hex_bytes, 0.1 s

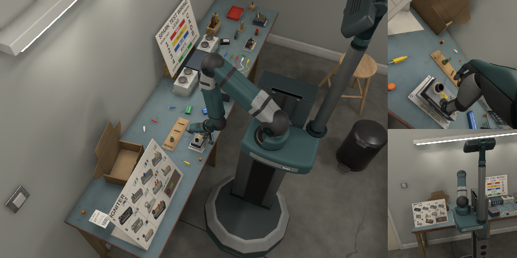R 12 1528 1023, 5 98 17, -93 -2 37, 35, tips 16 9 120, 16 76 108, 6 44 74. Base. Camera 1614, 0 82 57, 100 0 0

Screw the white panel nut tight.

80F8008277F07CC78DBA08128297F6800800800800800800800800800
